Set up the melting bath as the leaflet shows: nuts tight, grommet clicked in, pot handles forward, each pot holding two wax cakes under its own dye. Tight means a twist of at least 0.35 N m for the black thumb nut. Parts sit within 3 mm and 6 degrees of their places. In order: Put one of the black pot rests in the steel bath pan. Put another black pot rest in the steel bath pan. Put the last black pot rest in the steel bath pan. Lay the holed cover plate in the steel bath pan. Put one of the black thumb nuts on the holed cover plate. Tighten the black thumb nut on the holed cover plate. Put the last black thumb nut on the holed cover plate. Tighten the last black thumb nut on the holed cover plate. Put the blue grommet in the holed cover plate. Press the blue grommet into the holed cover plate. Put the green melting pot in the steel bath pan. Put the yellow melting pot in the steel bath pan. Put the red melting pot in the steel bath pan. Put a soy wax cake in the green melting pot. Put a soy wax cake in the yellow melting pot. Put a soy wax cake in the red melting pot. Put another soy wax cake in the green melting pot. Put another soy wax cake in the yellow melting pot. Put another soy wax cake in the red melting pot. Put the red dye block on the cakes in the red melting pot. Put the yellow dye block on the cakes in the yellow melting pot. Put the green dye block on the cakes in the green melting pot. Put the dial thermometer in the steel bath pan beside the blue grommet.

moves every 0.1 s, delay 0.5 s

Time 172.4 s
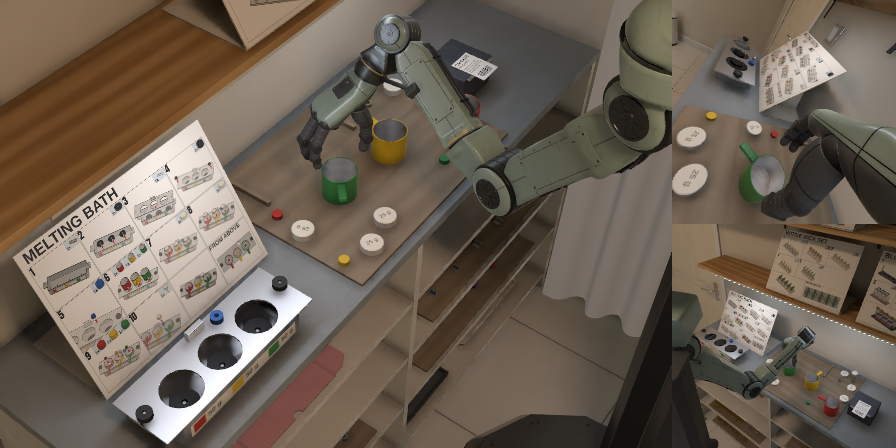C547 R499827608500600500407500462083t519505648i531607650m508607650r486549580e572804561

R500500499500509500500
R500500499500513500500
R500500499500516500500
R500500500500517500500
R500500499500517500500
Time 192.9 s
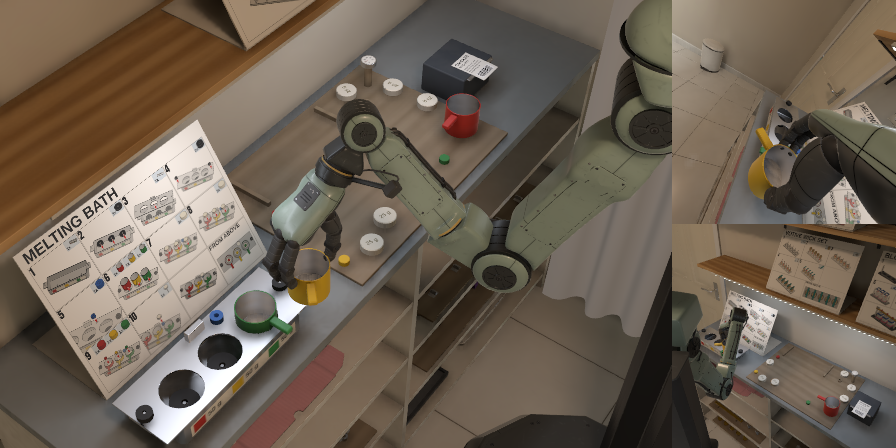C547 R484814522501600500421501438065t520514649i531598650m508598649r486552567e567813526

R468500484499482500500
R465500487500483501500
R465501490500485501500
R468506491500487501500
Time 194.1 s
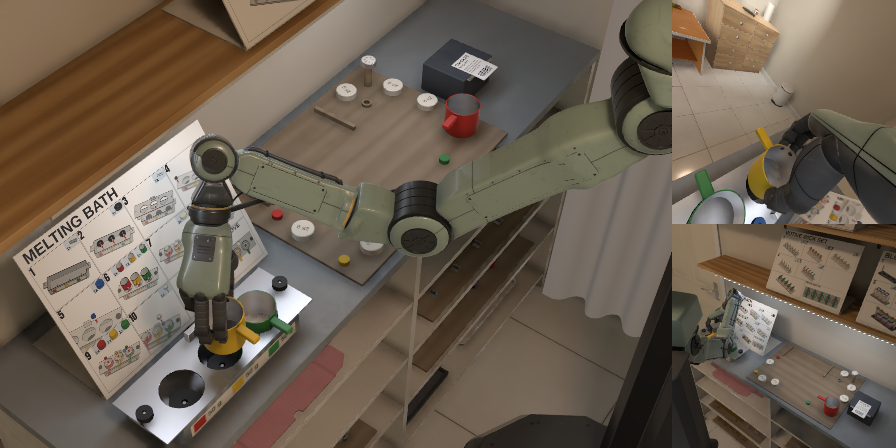C547 R448820501501600500485501401065t520514649i531598650m508598649r486552567e530786523

hold
hold
hold
R500506501
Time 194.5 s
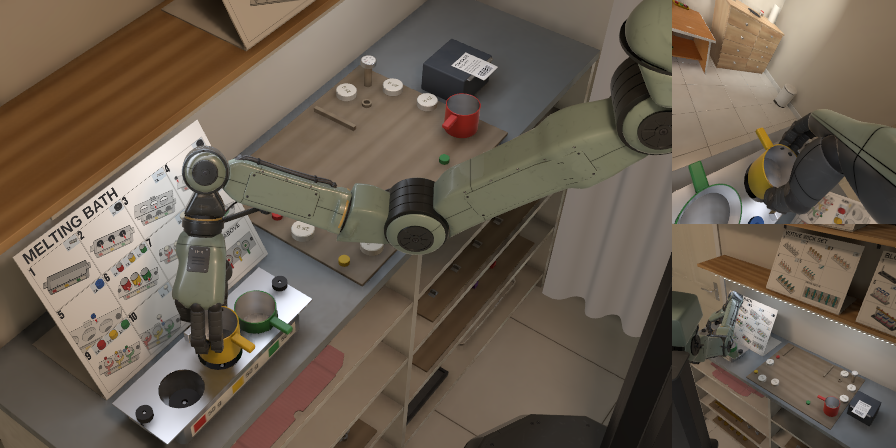C547 R446824501500600500487501401065t520514649i531598650m508598649r486552567e528784522

R499514501500501500500
R500516501
R500515500
R500514500
R500514500
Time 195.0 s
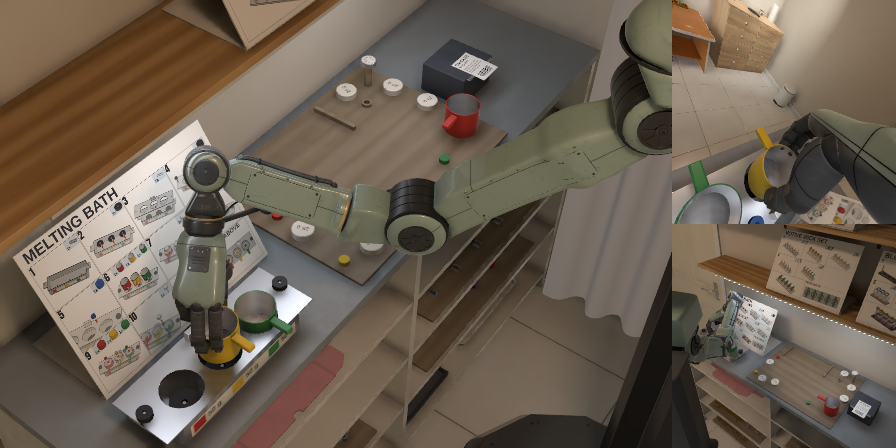C547 R446824501500600500487501401065t520514649i531598650m508598649r486552567e529785522

R500513500
R500512500
R500507500
hold
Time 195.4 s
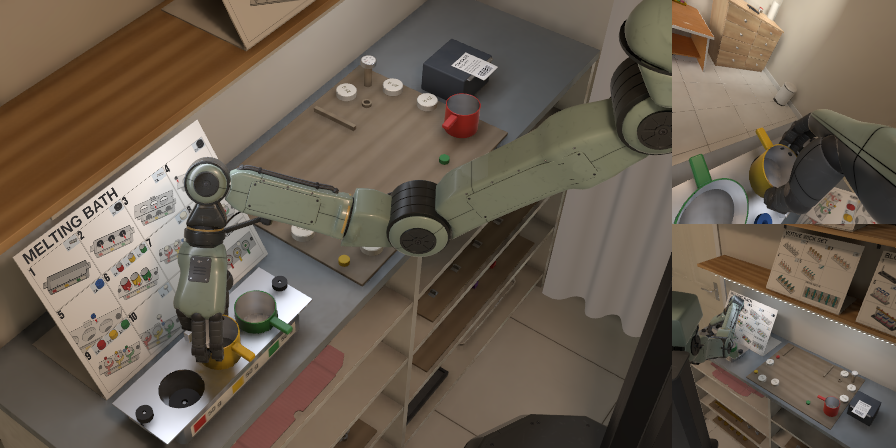C547 R446831501500600500486501401065t520514649i531598650m508598649r486552567e530786522

hold
R501500500t501515499i499492500m500493499
Rt500499500i500499500m500499500
Ri500501500m500501500
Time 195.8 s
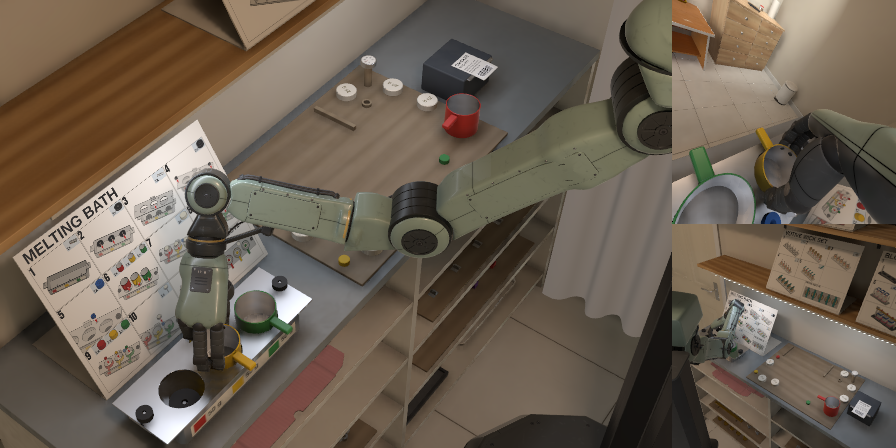C547 R446837501500600500486501401065t520514649i531598650m508598649r486552567e530786522

hold
Rt500501500i500501500m500501500
Rt501500500i500501500m500501500
Rt500496500i500505500m500505500r500500501
R500500500t500492500i500508500m500509500r500498505
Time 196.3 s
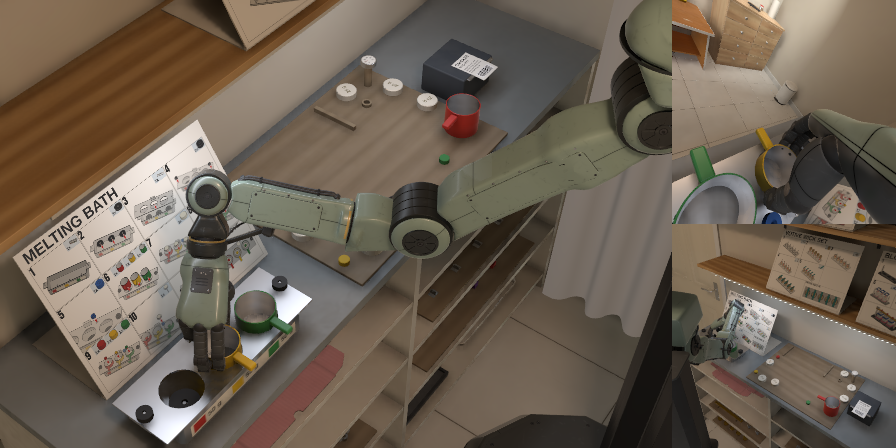C547 R446837501500600500486500401068t520512649i531599650m508598650r486552567e530787522

Rt500492500r500496508
Rt500496500m500504500r500497508
Ri499501500r500499507
Rt500501500r500500505
R500495500
R500487500
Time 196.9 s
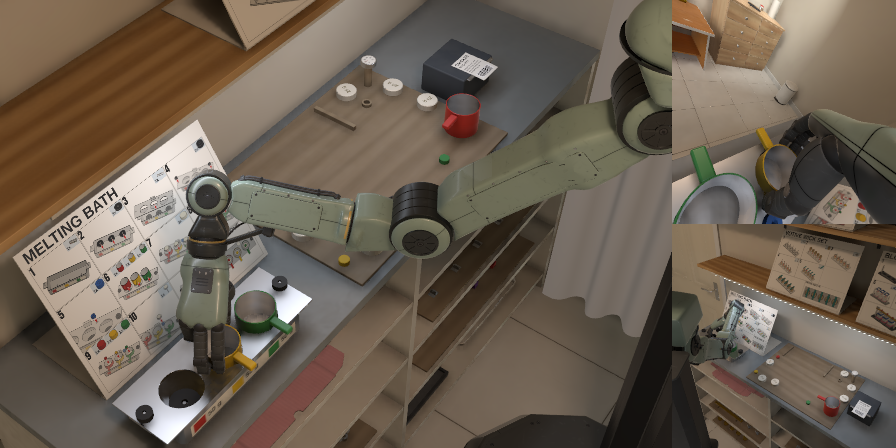C547 R446837501500600500486501401081t520506649i531606650m508606650r487551570e530787522

R500481500r500500501
R500481500
R500486500
R500493500500500499500
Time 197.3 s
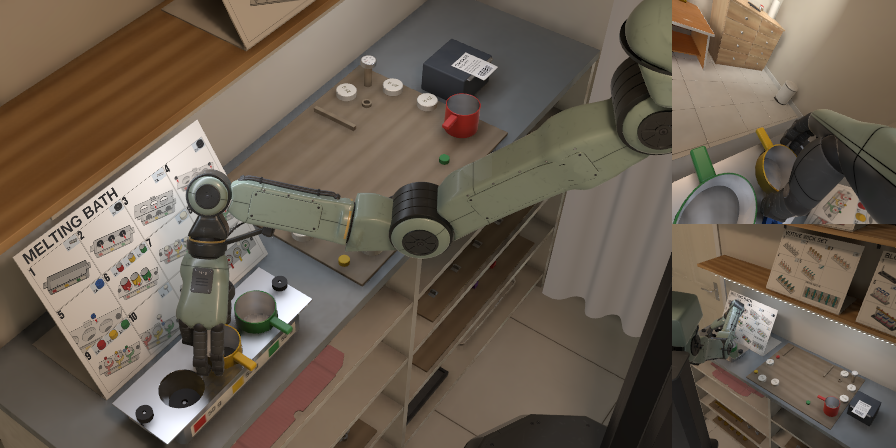C547 R446837501500600501486501401085t520504649i531608650m508608650r487549578e530787522

hold
hold
hold
R500500500
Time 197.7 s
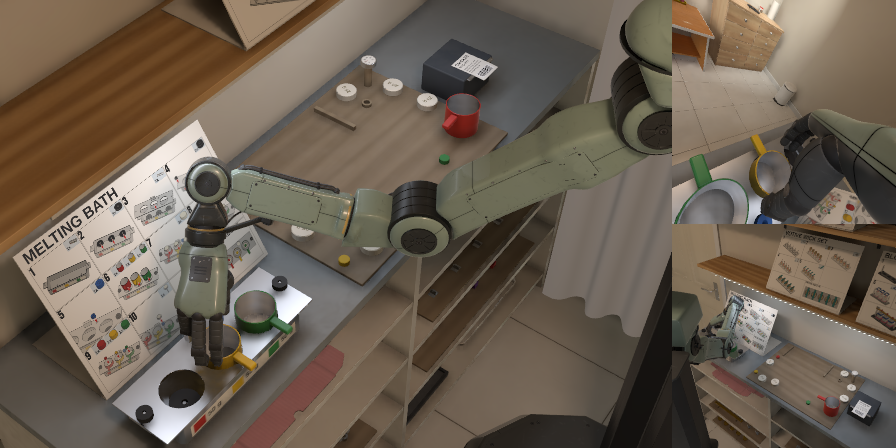C547 R446830501500600501486501401085t520504649i530608650m508608650r487549580e530786522

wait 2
R508498510500504500500
R516496522500508500500
R523496532500511500500
R528498538500513500500
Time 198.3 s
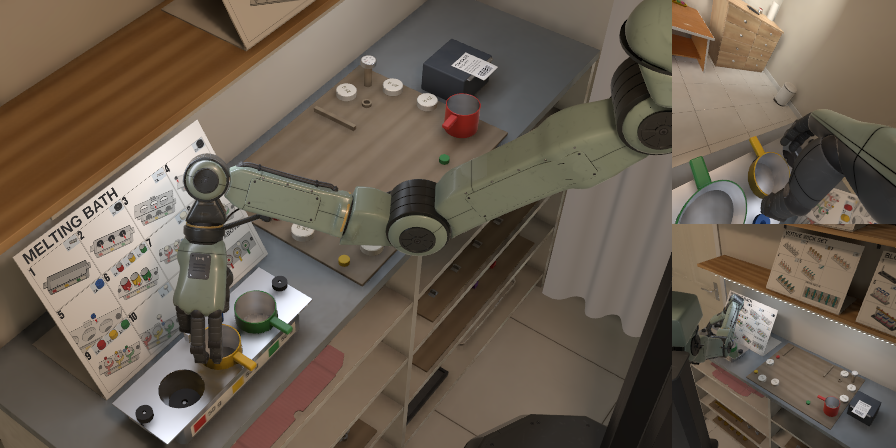C547 R446829501501600501486501401085t520504649i530608650m508608650r487549580e529785522

R530500540500514500500
R530500541500515499500
R530500542500515499500
R531501542500515499500
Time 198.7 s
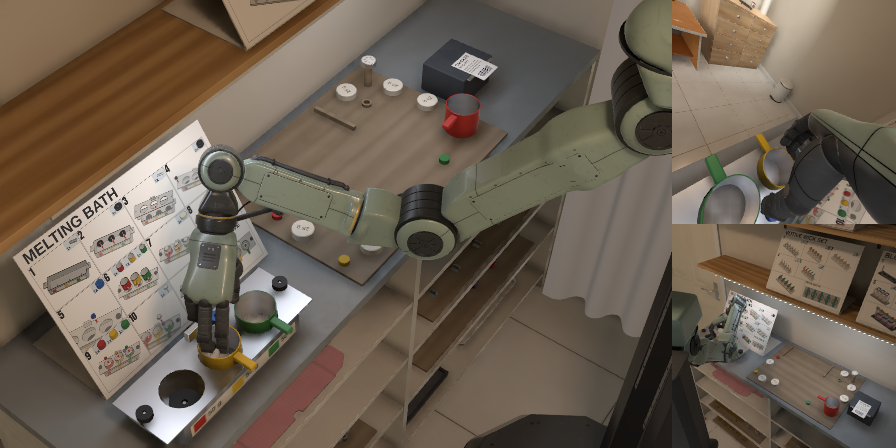C547 R451828507501600501478501402085t520504649i530608650m508608650r487549580e533790524

R531501543500516499500
R531500543500516499500
R531500543501515499500
R531501543501515499500
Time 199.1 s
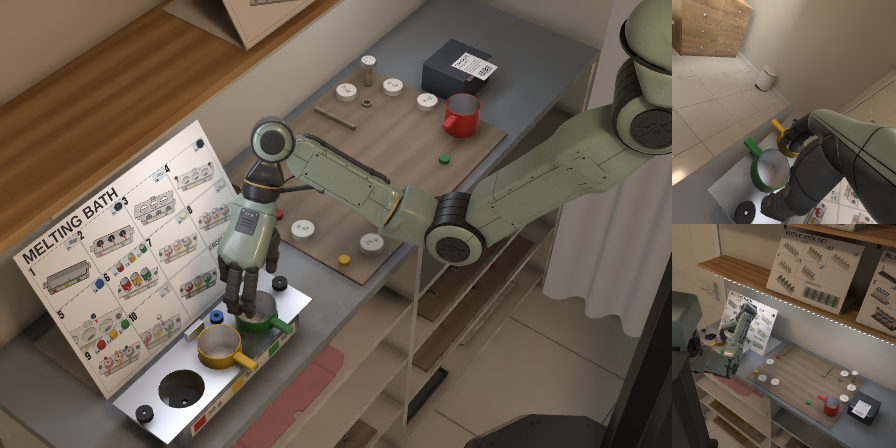C547 R464827525500600500457500410085t520504649i530608650m508608650r487549580e547801531

R531501543500515499500
R531500543500515499500
R531500544501516499500
R531501544501516499500
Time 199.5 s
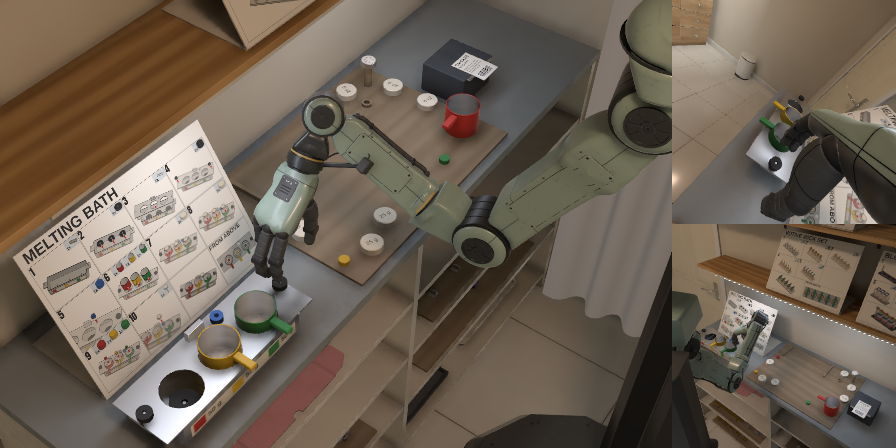C547 R478827543500600499437499422085t520504649i530608650m508608650r487549580e560808536

R531501543501515499500
R531500543501515499500
R531500543500515500500
R531500543500516500500
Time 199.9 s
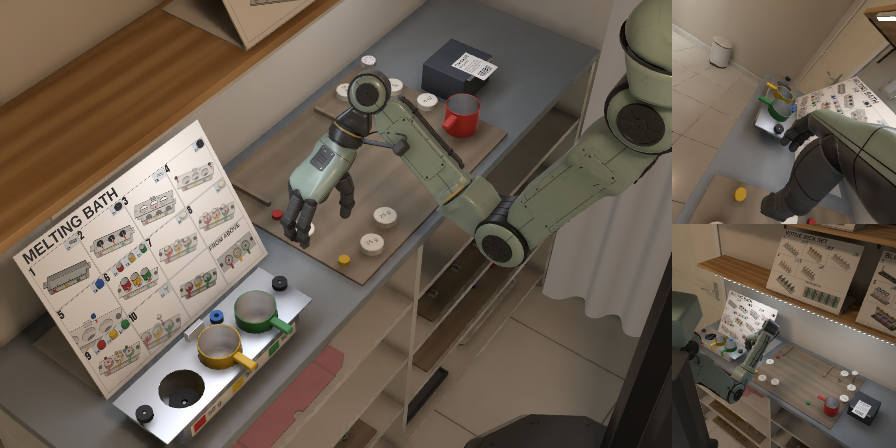C547 R492827561500600499421499439085t520504649i530608650m508608650r487549580e572812539

R531500543501516499500
R531500543501515499500
R531500543501515499500
R531501543501516499500
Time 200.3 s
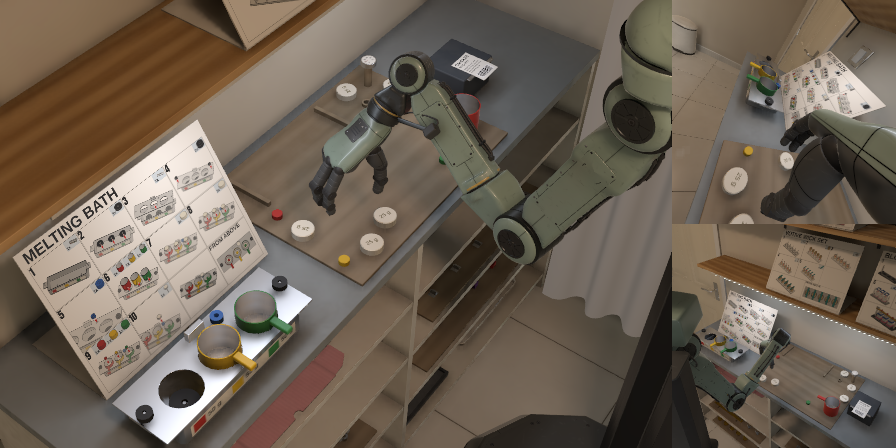C547 R507827580500600499409500459085t520504649i530608650m508608650r487549580e580814542

R531500543501516499500
R531500543501515499500
R530500543501515500500
R531500543501516500500
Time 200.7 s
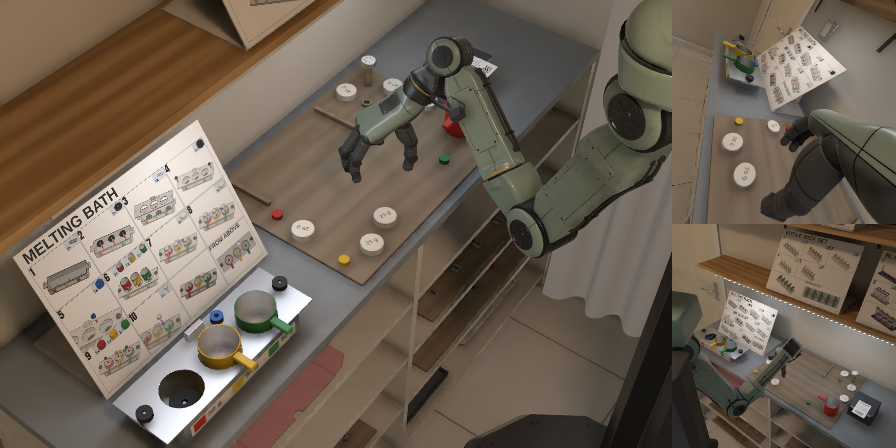C547 R521827599500600499402499482085t520504649i530608650m508608650r487549580e587815546

R531500543501516499500
R531500543501515499500
R531500543501515500500
R531500543501515500500
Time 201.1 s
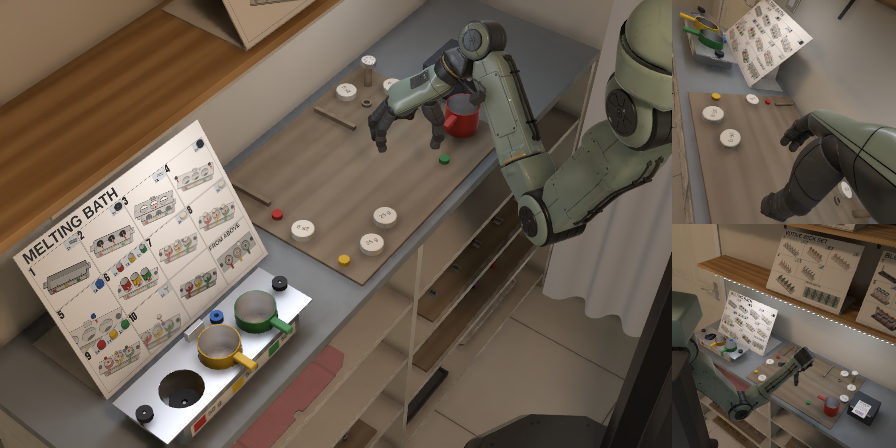C547 R535827617500600499400500505085t520504649i530608650m508608650r487549580e592814551

R530500542501516499500
R529499541501515499500
R523499533501512500500
R516500523501508500500
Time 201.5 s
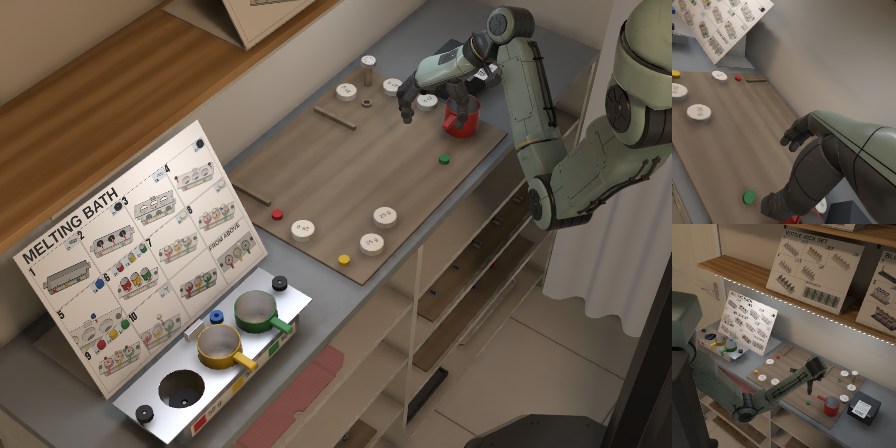C547 R549827635500600499404500529085t520504649i530608650m508608650r487549580e596812558

R508500511501504499500
R502499503
hold
hold
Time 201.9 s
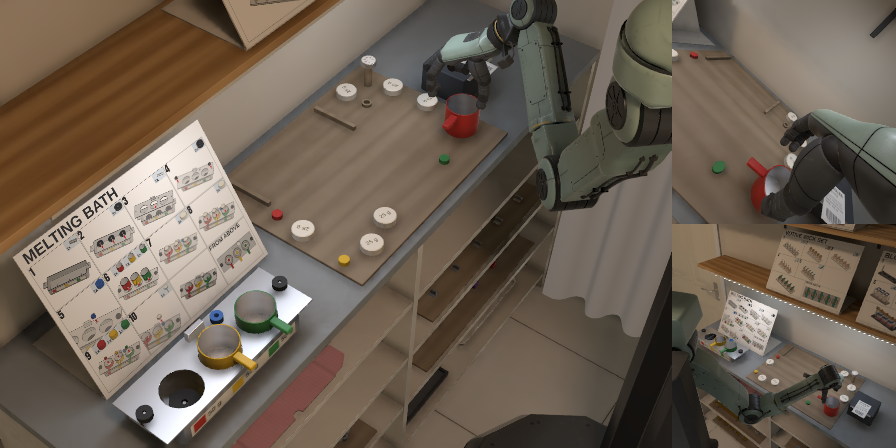C547 R563827653500600499413500549085t520504649i530608650m508608650r487549580e601808565

hold
hold
hold
R500500500500505500500
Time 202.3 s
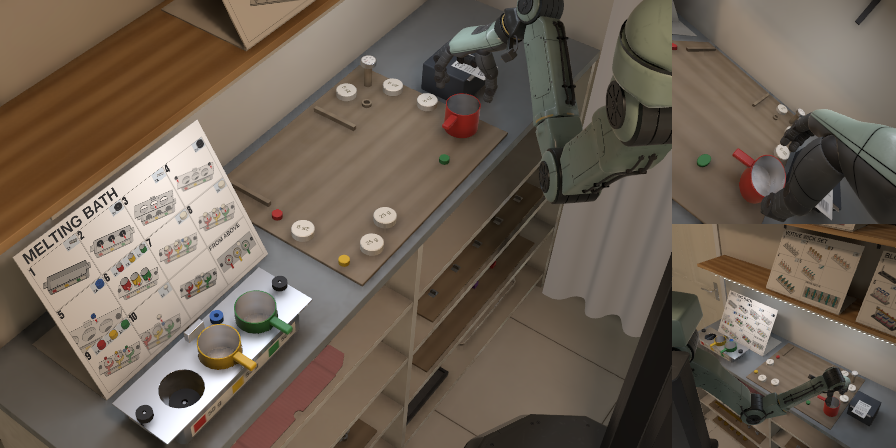C547 R566827657500600500416500554085t520504649i530608650m508608650r487549580e602806568

R500500500500510500500
R500500500500514500500
R500500500500517500500
R500500499500518500500
R500500499500517500500
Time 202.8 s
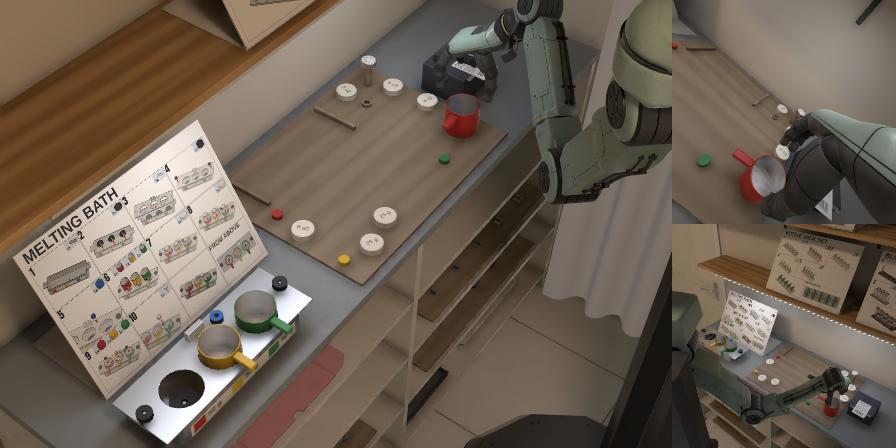C547 R566827658500600500416500555085t520504649i530608650m508608650r487549580e602806568

R499499500501517500500
R500500500501518500500
R500500500500518500500
R500500500500517500500
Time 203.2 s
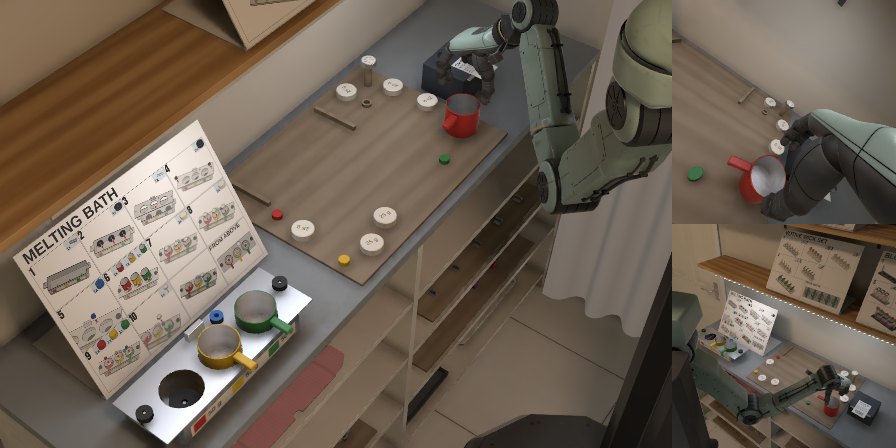C547 R566827658500600500431500572085t520504649i530608650m508608650r487549580e601809564

R499500500500513499500
R500500499500509499500
R500500500500505500500
R500500500
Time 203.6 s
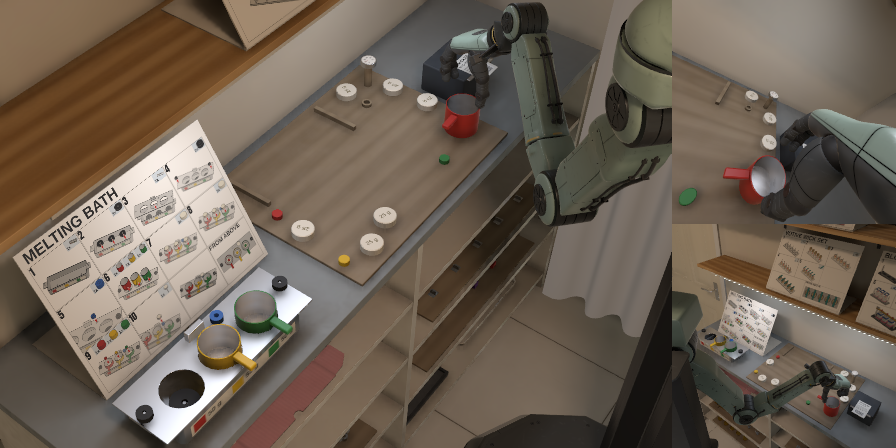C547 R566827658499600500453499588085t520504649i530608650m508608650r487549580e599811559

hold
hold
hold
hold
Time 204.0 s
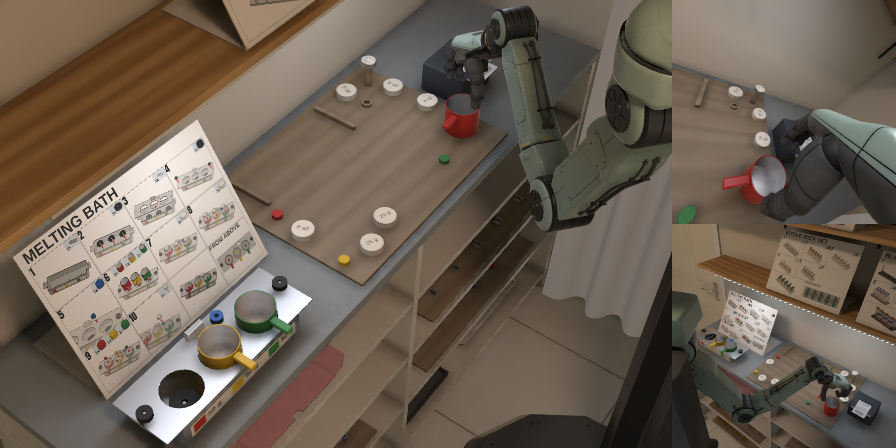C547 R566827657500600500470500595085t520504649i530608650m508608650r487549580e597812557

hold
R500508500
R500517500
R500522499
R500522499
R500518499
R500513500
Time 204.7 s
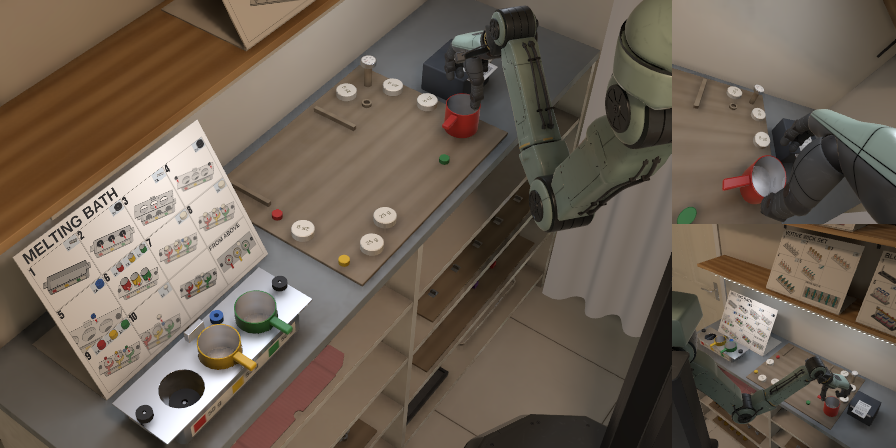C547 R566827658500600500470500596085t520504649i530608650m508608650r487549580e597812557

R501507500
hold
hold
hold
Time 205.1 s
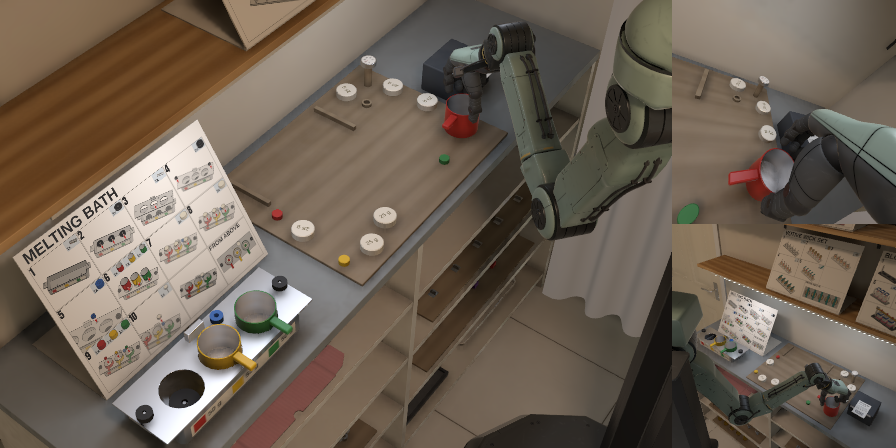C547 R566837657500600500470500595085t520504649i530608650m508608650r487549580e598814554

Rt500502500i500498500m500498500
Rt500506500i500494500m500495500
Rt500509500i500491500m500491500
Rt500511500i500489500m500489500
Rt500511500i500489500m500489500
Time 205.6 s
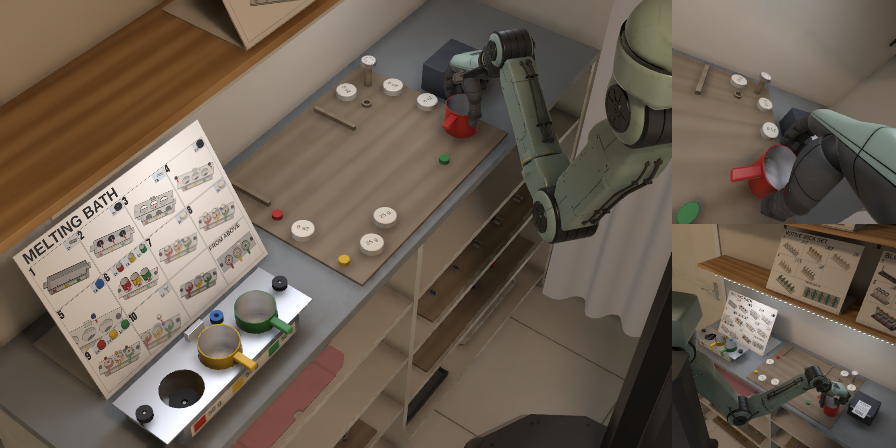C547 R566839657500600500470500596085t520504649i530608650m508608650r487549580e598814552

Rt500503500i500498500m500499500
Rt501515499i500495500m500496499r500500497
Rt501527497i499490499m499491498r500500496
R499498500t502529496i499487499m499488497
R499486500t502530495i499484498m500485497r500500497
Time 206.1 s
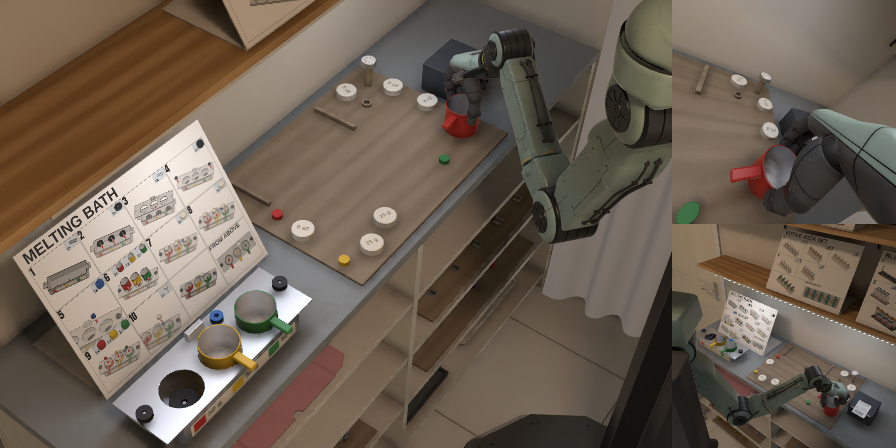C547 R566839657500600500470500596068t520512649i531599650m508599650r487549580e598814552

R499473499r500500497
R497463495500499500500m500485497r500500497
R494458490500498500500i498484498r500501497
R488458483500496500500r500501497
R482464476499494499500
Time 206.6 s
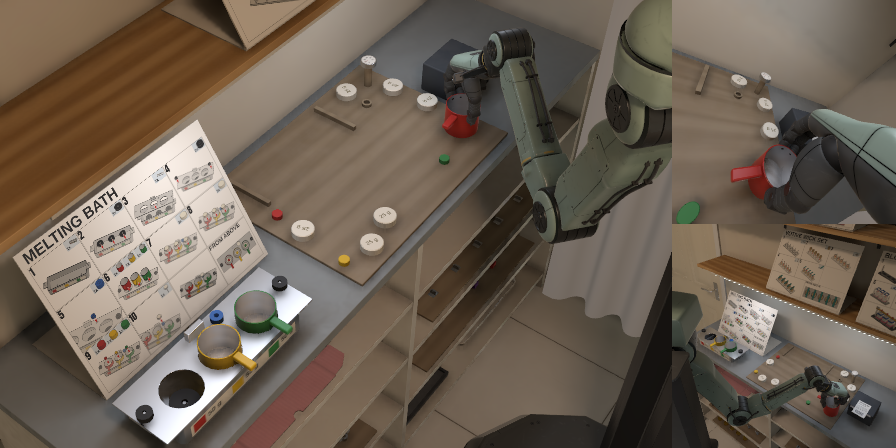C547 R566839657500600500470500596066t519514649i531599650m508599650r487549576e598814552

R476471469499492499500r500501497
R472479463499491500500
R470487459499490500500
R469492458499489500500r500501498
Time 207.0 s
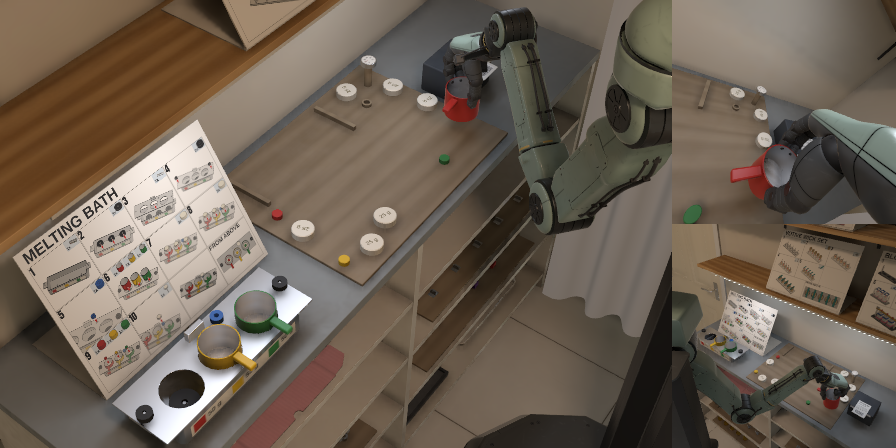C547 R564824655499600501469499595065t520514649i532598650m508599650r487549573e596812557

R468497457499489500500
R468500456499489500500
R467500455499489501500
R467500455499489501500
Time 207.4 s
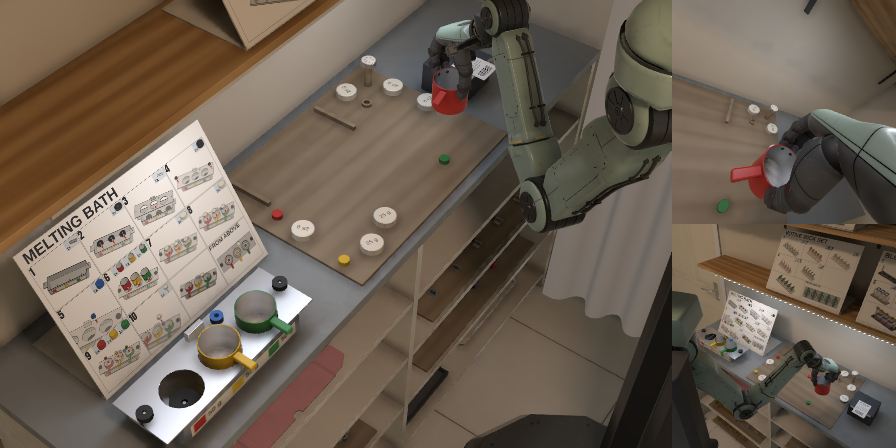C547 R554812643500600501459499591065t520514649i531598650m508598650r486550569e592812556

R468500455499489500500
R468500455499489500500
R468500456499489500500
R467500456499489501500
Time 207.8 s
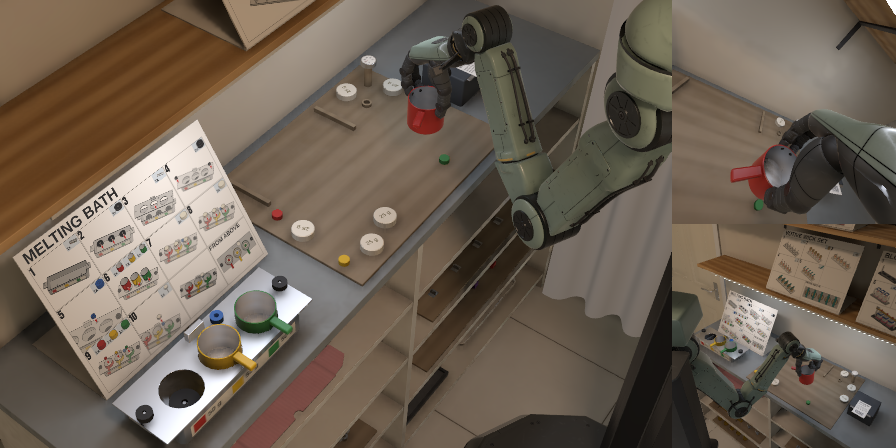C547 R540809624501600501445499583065t520514649i531598650m508598650r486551567e589814549

R467500456499489501500
R468500456499489500500
R468500456499489500500
R468500456499489501500
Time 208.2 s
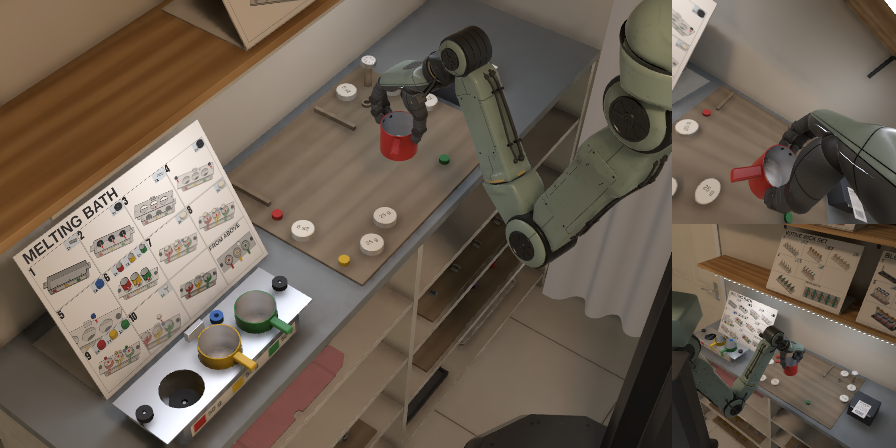C547 R526809605500600501432500573065t520514649i531598650m508598650r486551567e586816541

R467499456499489501500
R467499456499489501500
R468500456499489501500
R468500456499489500500
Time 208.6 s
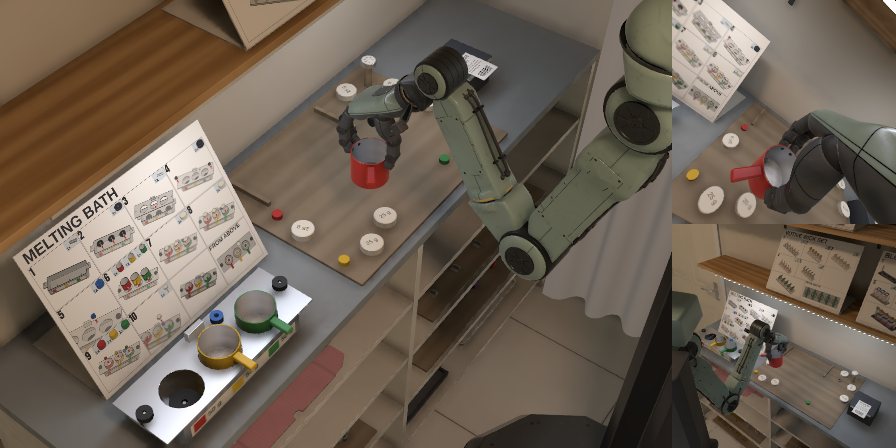C547 R511810586501600501421500561065t520514649i531598650m508598650r486551567e582817535

R468499457499489500500
R468500457499489501500
R468500456499489501500
R468499456499489501500
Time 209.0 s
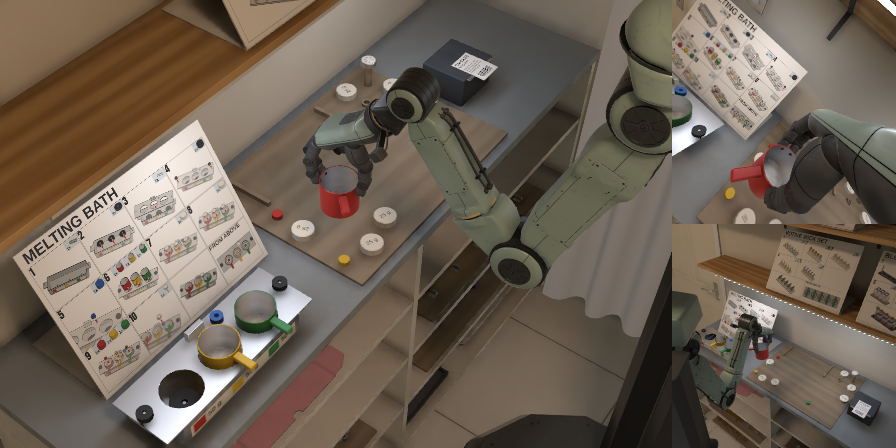C547 R497810567500600501412500548065t520514649i531598650m508598650r486551567e576816530

R468499456500489501500
R468500457500489501500
R468500456499489501500
R467500456499490501500
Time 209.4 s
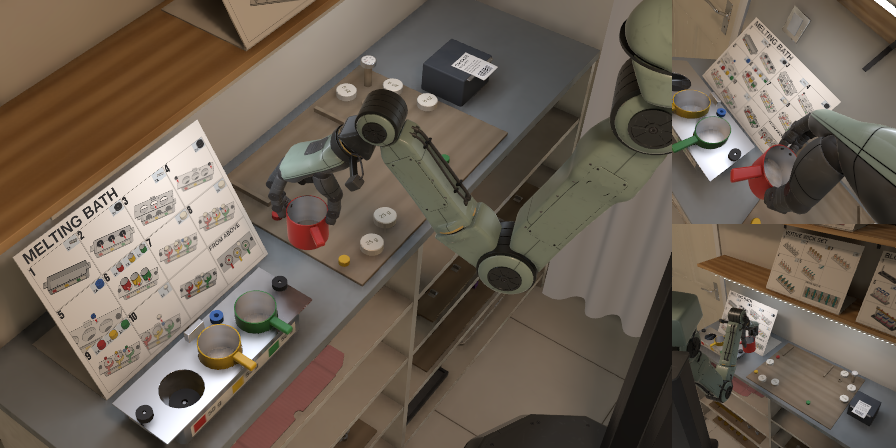C547 R482810548501600500405501532065t520514649i531598650m508598650r486551567e569814525

R467499457499490500500
R468499457499489501500
R468500457499489501500
R468502457500489501500t503529495i497484498m501486497
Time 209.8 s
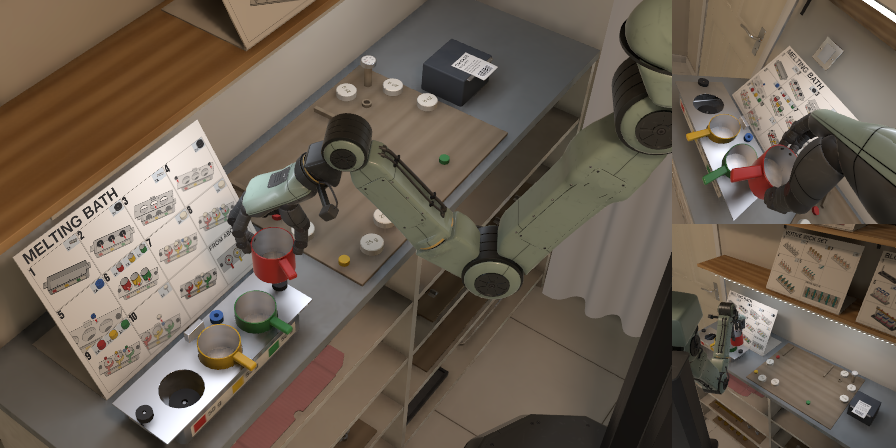C547 R468810529500600501401500516065t520514649i531598650m508598650r486551567e560811520

R469505458500490501500
R470509459499490501500
R472517463499491501500
R476524468499492501500
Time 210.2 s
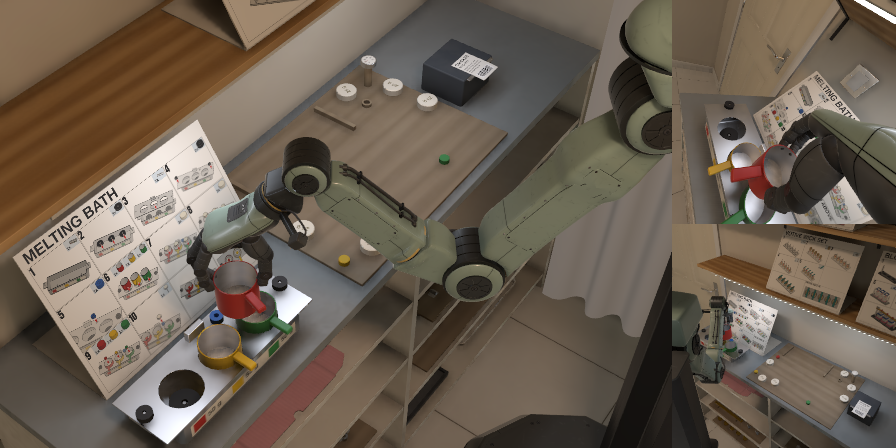C547 R453810510501600500400501500065t520514649i531598650m508598650r486551567e551805514

R485526479499495502500
R493523491499498502500
R498514498
hold
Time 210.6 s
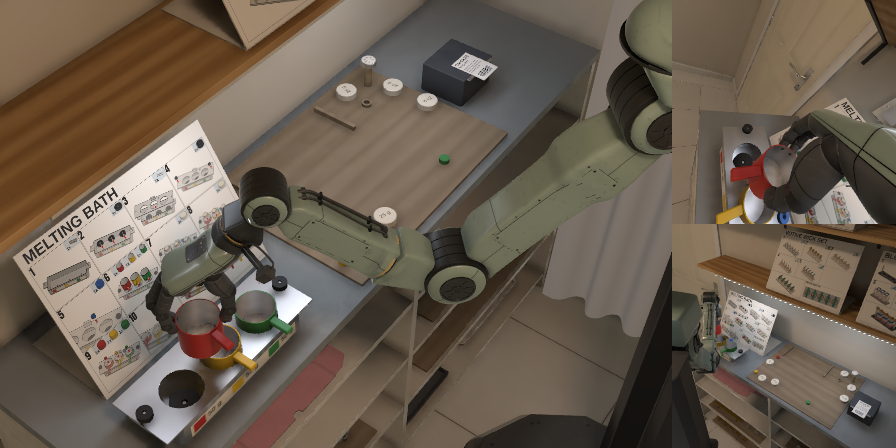C547 R439812492501600500401501484065t520514649i531598650m508598650r486551567e541798508

hold
hold
hold
hold
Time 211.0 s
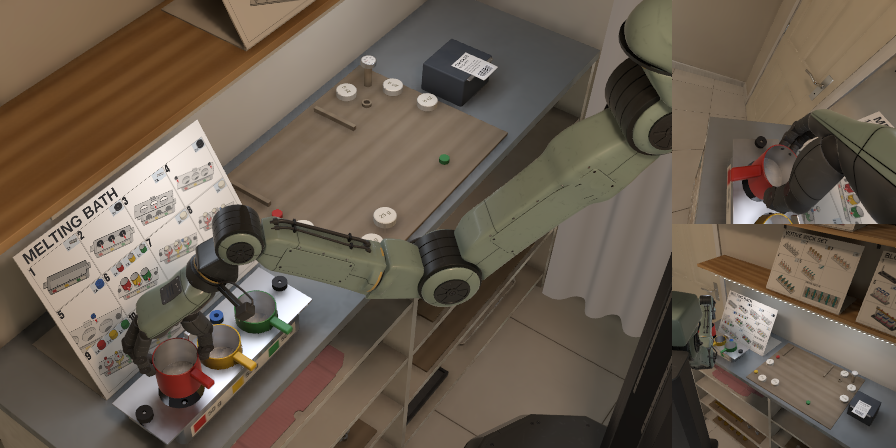C547 R432823482501600500403501476065t521514649i531598650m508598650r486551567e539796505

hold
R501507500500499500500t501529495
R501514500500498499500
R501517500500498499500
R500515500
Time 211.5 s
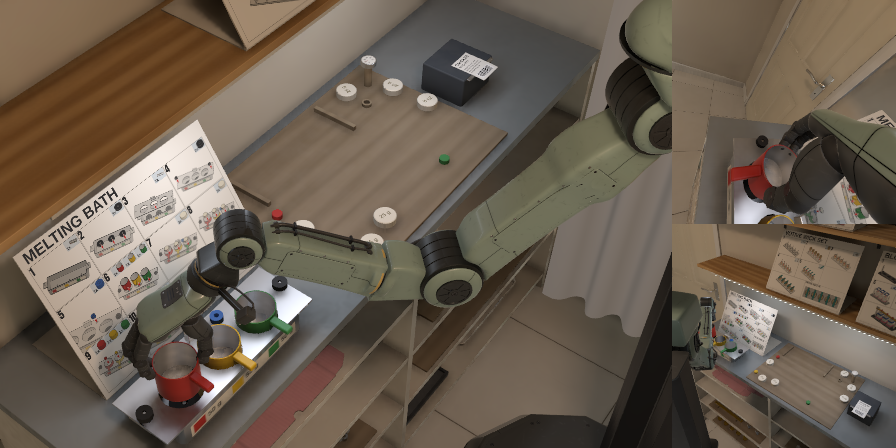C547 R431824482500600500403500476065t521514649i531598650m508598650r486551567e540796505

R501514500
R501513500
R500513500
R500512500
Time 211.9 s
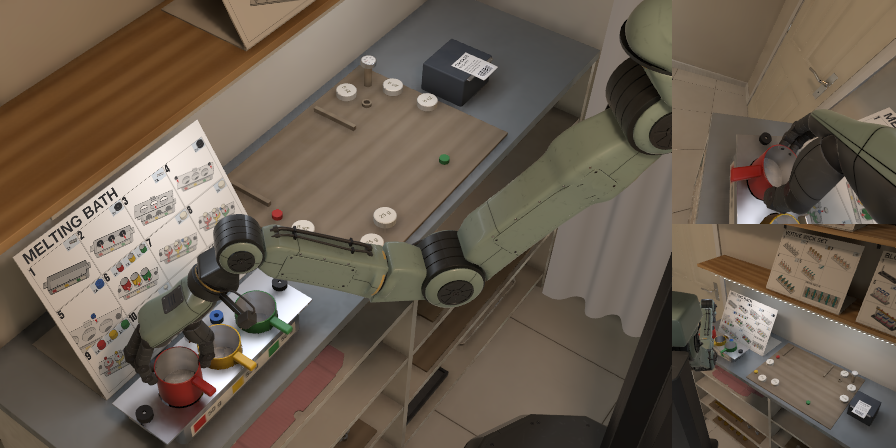C547 R432828482501600500403501475065t520514649i531598650m508598650r486551567e540797505

R500507500
hold
R501501500
hold
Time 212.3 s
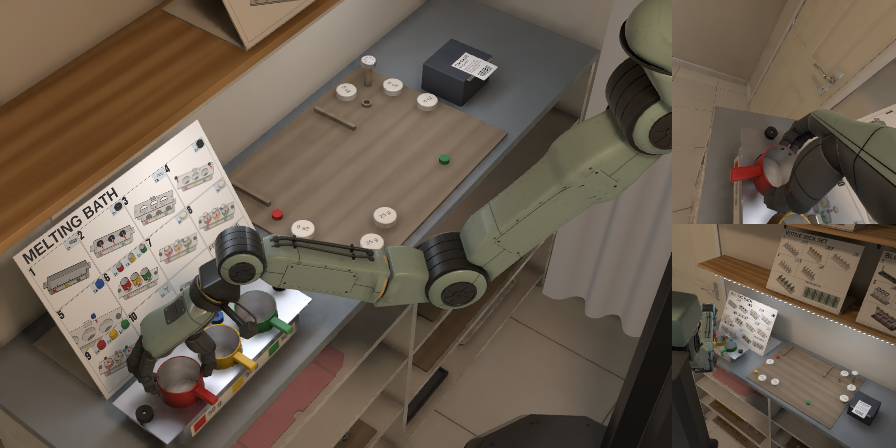C547 R432835482501600500403501474065t520514649i531598650m508598650r486551567e542798505

Rt500522497i498488499m501489498
Rt500508500i499496500m500496500
Rt500499500i500501500m500501500
hold
Ri500501500m500501500
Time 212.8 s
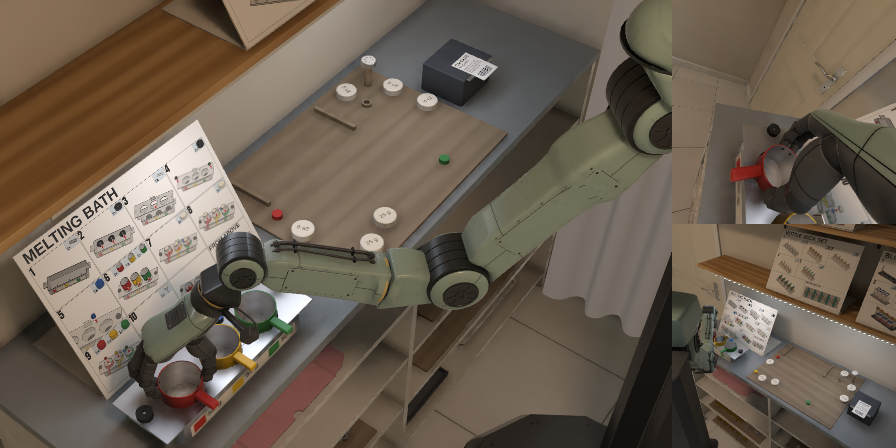C547 R432837482501600499403500474065t520514649i530598650m508598650r486551567e543799506

R500501500t501500500i500501500m500501500
Rt500498500i500503500m500503500
Rt500493500i500507500m500507500r500499503
Rt500491500i500508500m500509500r500497507
Rt500494500i500505500m500505500r500497508
Rt500498500i500501500m500501500r500498508
Rr500500506
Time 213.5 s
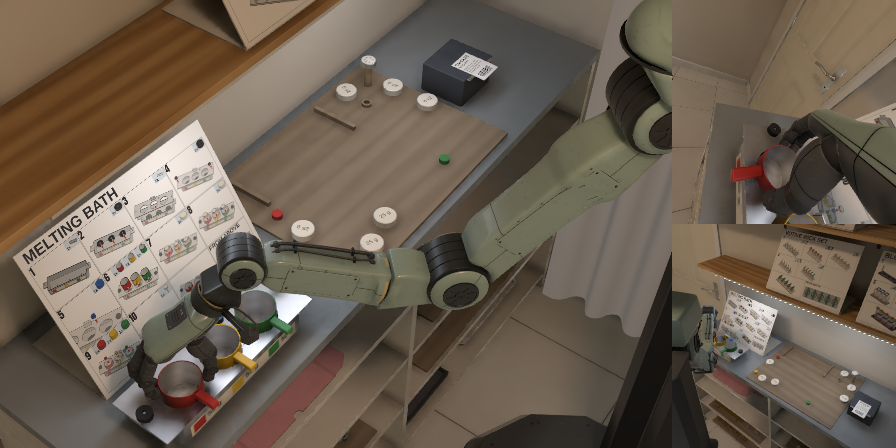C547 R432838482501600500403501474070t520512649i531600650m508601650r486551567e543799506

R500498500
R500491500
R500484500
R500481500t500501500
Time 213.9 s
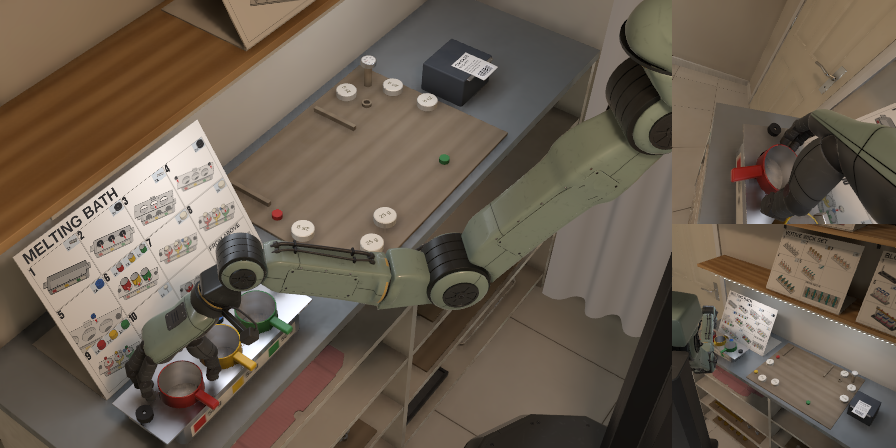C547 R432838482501600500403501474086t520504649i531608650m508609650r487549573e543799506

R500482500
R499489500
R500496500
R500500500
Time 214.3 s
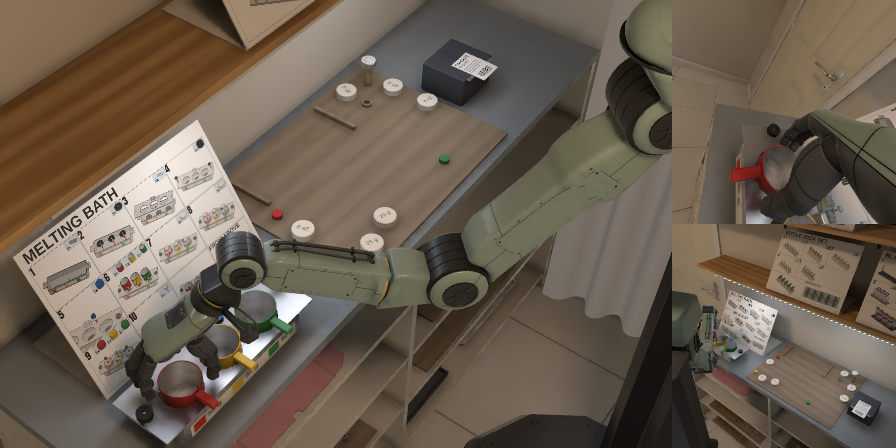C547 R432836482501600500403501474085t520504649i531608650m508608650r487548579e542799506

hold
hold
hold
hold
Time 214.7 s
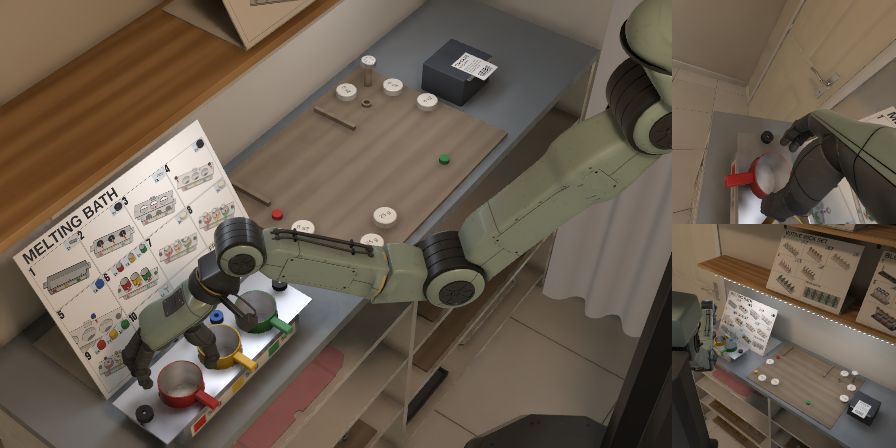C547 R432829482501600500403500474084t520504649i531608650m508608650r487549579e541797505

Rt500499500i500501500m500499500
Rt499496501i497505501m499486498
Rt499490500i493512500m498459478
Rt500486499i492515499m499451456
Rt500487499i492511498m501461450
Rm502484466
Rm501495485
Rm500499493
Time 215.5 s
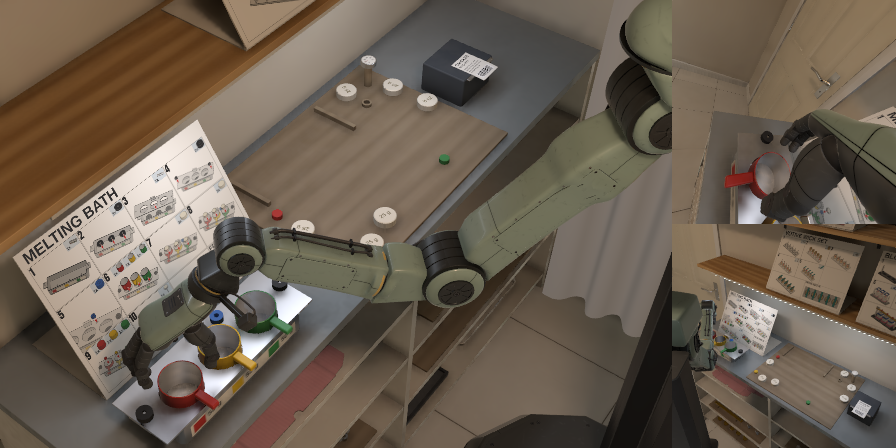C547 R432829482501600500403501474085t520503649i530609650m508605649r487549579e541797505

Rm500500494
R503498506t500507501i499497501
R508494516500502500500t500511501i499493501m500500498
R513492527500503500500t500513501i499490501
